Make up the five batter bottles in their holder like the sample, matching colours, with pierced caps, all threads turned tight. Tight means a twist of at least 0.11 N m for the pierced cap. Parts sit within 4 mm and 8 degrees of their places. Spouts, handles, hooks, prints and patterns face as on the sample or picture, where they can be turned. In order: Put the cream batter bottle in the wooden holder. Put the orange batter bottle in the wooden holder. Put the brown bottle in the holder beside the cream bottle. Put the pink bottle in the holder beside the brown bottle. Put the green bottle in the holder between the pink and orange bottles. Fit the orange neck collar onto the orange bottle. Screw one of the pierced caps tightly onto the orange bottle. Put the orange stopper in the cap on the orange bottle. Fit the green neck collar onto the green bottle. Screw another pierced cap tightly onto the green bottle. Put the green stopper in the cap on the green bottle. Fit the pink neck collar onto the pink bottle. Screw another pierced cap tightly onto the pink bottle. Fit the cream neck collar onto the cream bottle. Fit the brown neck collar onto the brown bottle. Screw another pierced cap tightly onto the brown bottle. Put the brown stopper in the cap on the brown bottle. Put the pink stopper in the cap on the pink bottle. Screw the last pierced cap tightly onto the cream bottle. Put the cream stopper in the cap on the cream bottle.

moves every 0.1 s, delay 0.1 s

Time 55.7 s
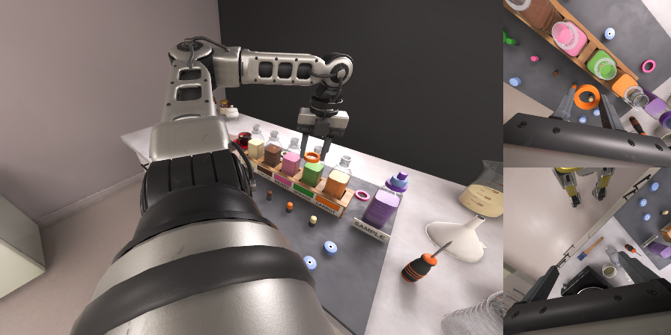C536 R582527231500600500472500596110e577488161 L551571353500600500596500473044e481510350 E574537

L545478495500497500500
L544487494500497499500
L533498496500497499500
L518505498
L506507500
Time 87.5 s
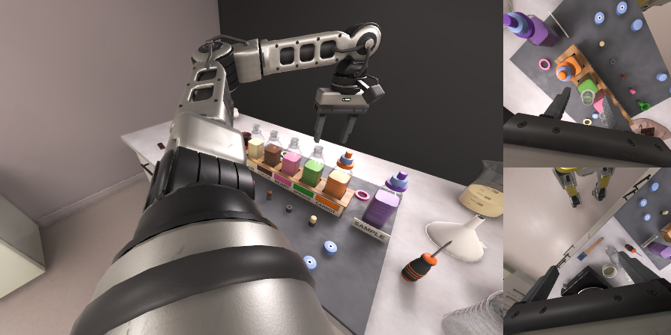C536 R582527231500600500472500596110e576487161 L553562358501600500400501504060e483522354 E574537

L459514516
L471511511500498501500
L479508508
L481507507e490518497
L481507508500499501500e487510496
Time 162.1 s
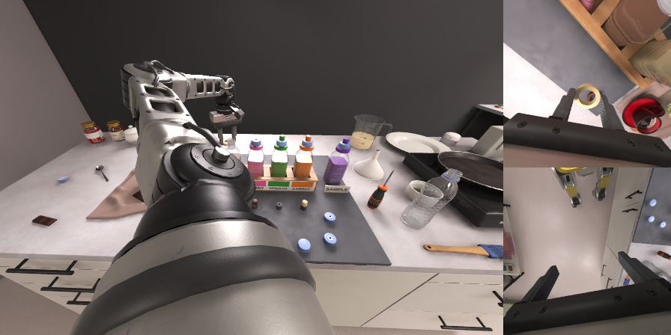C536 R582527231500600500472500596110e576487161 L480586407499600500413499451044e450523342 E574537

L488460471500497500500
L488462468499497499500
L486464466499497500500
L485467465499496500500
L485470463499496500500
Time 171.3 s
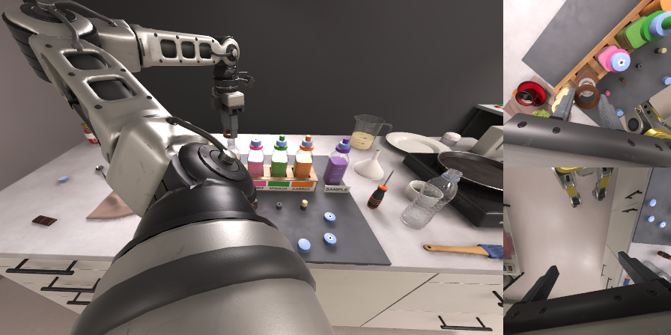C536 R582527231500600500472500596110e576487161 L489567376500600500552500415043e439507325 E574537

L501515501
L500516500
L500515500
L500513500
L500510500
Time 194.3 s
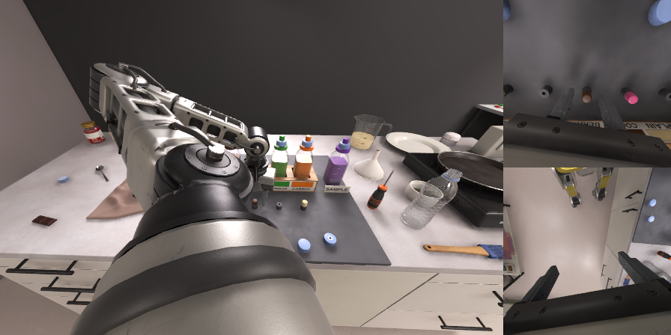C536 R582527231500600500472500596110e576487161 L508611345500600500403500523048e444525337 E574537

hold
hold
L500499500500500500460
L500500500500500500460
L500500500500500500460
L500500500500500500484
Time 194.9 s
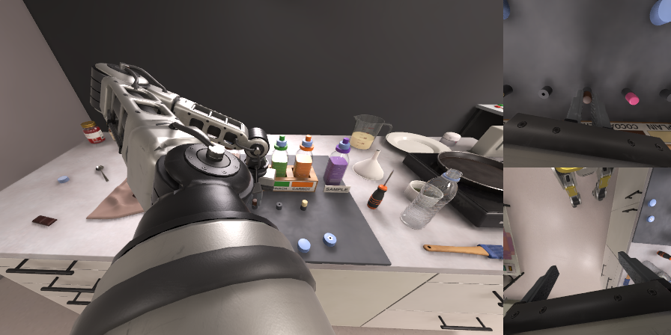C536 R582527231500600500472500596110e576487161 L508611345500600500403500523015e443525337 E574537

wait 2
L500496501
L500489501
L499478502500497500500e492500492
L497466505500492500500e488500488
L493458511500487500500e486497485
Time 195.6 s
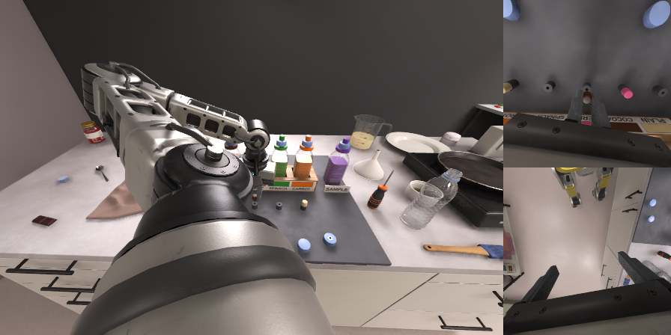C536 R582527231500600500472500596110e576487161 L507602346500600500402500518015e440524334 E574537

L489456518500485500500e487496485
L486456523500484500500e490496487
L484457525500483500500e493496490
L483459527500483501500e496496494
L483460528500483501500
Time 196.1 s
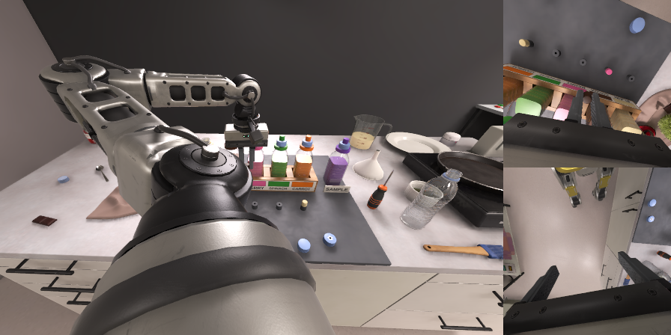C536 R582527231500600500472500596110e577487161 L500578358500600500401500488015e435522327 E574537

L482461529500484500500
L481462530500484500500
L482470529500485500500
L484482527500487500500
L488493520500490501500
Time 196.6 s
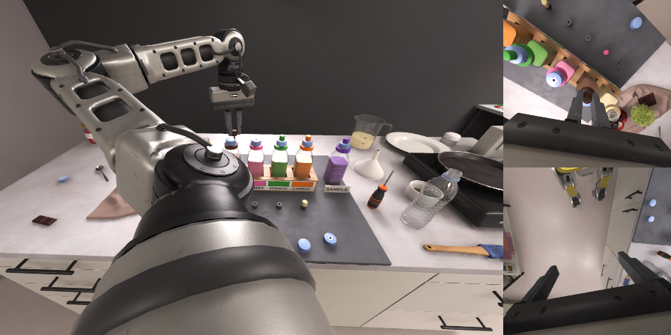C536 R582527231500600500472500596110e576487161 L490561374500600500408500461015e436519328 E574537

L493502510500494501500
L498505503501497500500
L500504500
hold
hold
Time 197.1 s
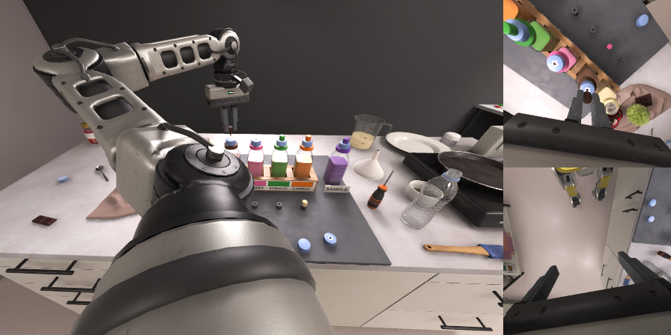C536 R582527231500600500472500596110e576487161 L489562376500600500411500455015e436518328 E574537

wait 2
L499503501
L499507501
L499510501
L499510500
L500510500
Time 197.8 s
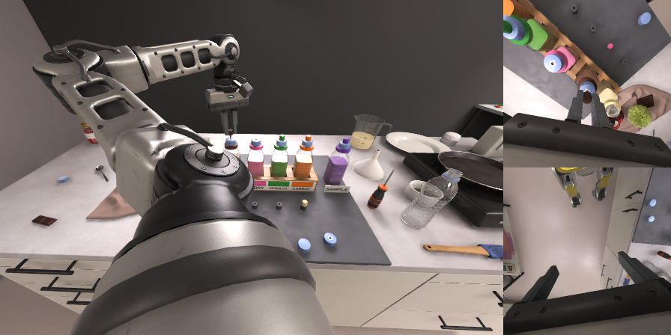C536 R582527231500600500472500596110e576487161 L488565376500600500411500455015e436519327 E574537

L500512500
L500514500
L500513500
hold
hold
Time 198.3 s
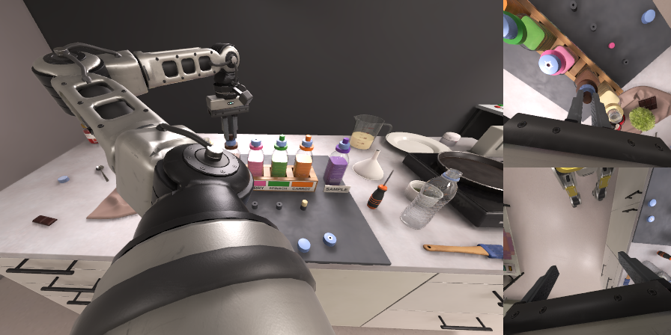C536 R582527231500600500472500596110e576487161 L488569377500600501411500455015e436519328 E574537

hold
L500509500
L500510500
L500508501
L500505501
L500502500e500503501
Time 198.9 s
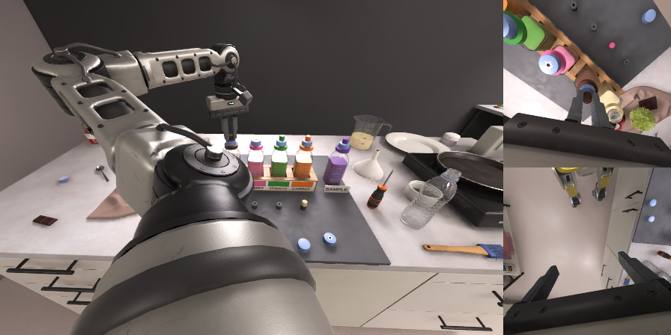C536 R582527231500600500472500596110e576488161 L488569377500600501411500455015e436519328 E574537

L500499500e500503501
L500500500
L500501500
L500502500
hold
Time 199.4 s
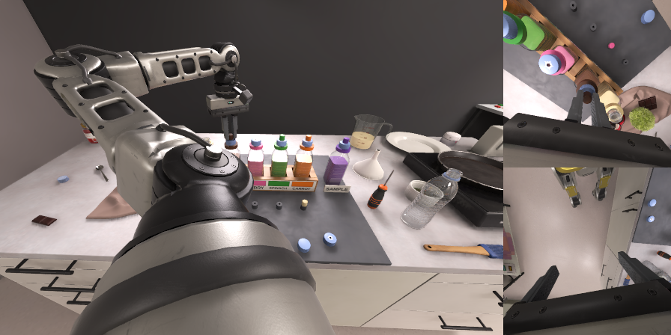C536 R582527231500600500472500596110e576487161 L488569377500600500411500455015e436520328 E574537

hold
L500502500499500500521
hold
L500501500500500500500
hold
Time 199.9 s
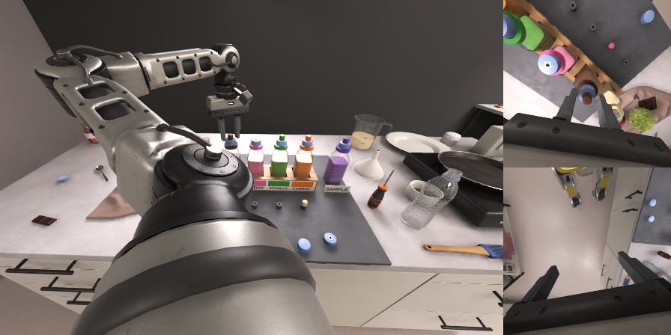C536 R582527231500600500472500596110e576487161 L488569376500600500410500455036e436520328 E574537

L500495500500499500500
L500489500500498500500
L500485494500495500500
L500483484500491500500
L499493473500488500500
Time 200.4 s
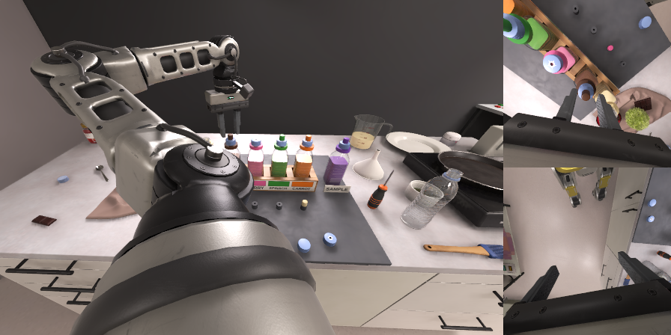C536 R582527231500600500472500596110e576487161 L488563373500600500414500449036e435518326 E574537

L499511465500485500500
L499526462500483500500
L500534463500483500500e486506480
L500538467500483500500
L500542472499483500500
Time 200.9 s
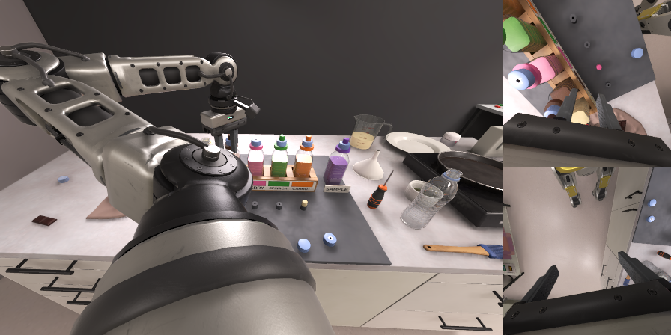C536 R582527231500600500472500596110e576487161 L488577354499600501433500425036e428519315 E574537

L500545478499483500500
L500547483500483500500
L499544489500484500500e500506504
L500538494500487500500e501509508
L500528497500491500500
